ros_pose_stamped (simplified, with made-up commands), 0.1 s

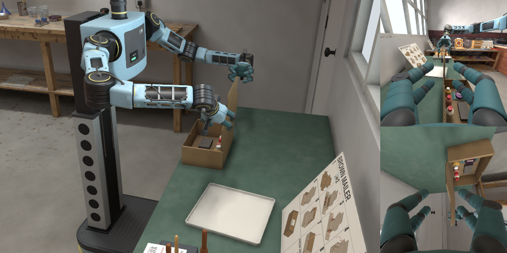R 531 -226 1030, 13 72 -68, -98 19 2, 52, tips 18 -34 131, 19 34 131, -19 34 131, -19 -34 131. L 526 163 1064, 1 -100 0, -100 -1 2, 34, tips 19 25 131, 19 -25 131, -19 -25 131, -19 25 131. Base. Camera 759 -1394 1619, -25 85 -46, 96 28 1
right_pose: {position: {x: 0.5312, y: -0.2260, z: 1.0300}, orientation: {x: -0.581, y: 0.709, z: 0.260, w: 0.303}}
right_gripper: {position: 0.0521}
right_thumb: {thumb_x: 0.0183, thumb_y: -0.0342, thumb_z: 0.1311}
right_index: {index_x: 0.0186, index_y: 0.0341, index_z: 0.1308}
right_middle: {middle_x: -0.0186, middle_y: 0.0342, middle_z: 0.1308}
right_ring: {ring_x: -0.0186, ring_y: -0.0342, ring_z: 0.1311}
left_pose: {position: {x: 0.5265, y: 0.1632, z: 1.0635}, orientation: {x: 0.509, y: -0.491, z: 0.498, w: 0.501}}
left_gripper: {position: 0.0336}
left_thumb: {thumb_x: 0.0185, thumb_y: 0.0247, thumb_z: 0.1310}
left_index: {index_x: 0.0186, index_y: -0.0252, index_z: 0.1311}
left_middle: {middle_x: -0.0186, middle_y: -0.0252, middle_z: 0.1309}
left_ring: {ring_x: -0.0186, ring_y: 0.0249, ring_z: 0.1311}
base: {forward: 0.0000, left: 0.0000, turn_left: 0.000}

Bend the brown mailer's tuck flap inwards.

right_pose: {position: {x: 0.5314, y: -0.2260, z: 1.0300}, orientation: {x: -0.581, y: 0.709, z: 0.260, w: 0.303}}
right_gripper: {position: 0.0524}
right_thumb: {thumb_x: 0.0183, thumb_y: -0.0343, thumb_z: 0.1311}
right_index: {index_x: 0.0186, index_y: 0.0344, index_z: 0.1309}
right_middle: {middle_x: -0.0186, middle_y: 0.0344, middle_z: 0.1308}
right_ring: {ring_x: -0.0186, ring_y: -0.0344, ring_z: 0.1311}
left_pose: {position: {x: 0.5270, y: 0.1280, z: 1.0639}, orientation: {x: 0.510, y: -0.491, z: 0.499, w: 0.501}}
left_gripper: {position: 0.0131}
left_thumb: {thumb_x: 0.0185, thumb_y: 0.0196, thumb_z: 0.1300}
left_index: {index_x: 0.0186, index_y: -0.0172, index_z: 0.1291}
left_middle: {middle_x: -0.0186, middle_y: -0.0182, middle_z: 0.1289}
left_ring: {ring_x: -0.0186, ring_y: 0.0169, ring_z: 0.1291}
base: {forward: 0.0001, left: 0.0002, turn_left: -0.001}
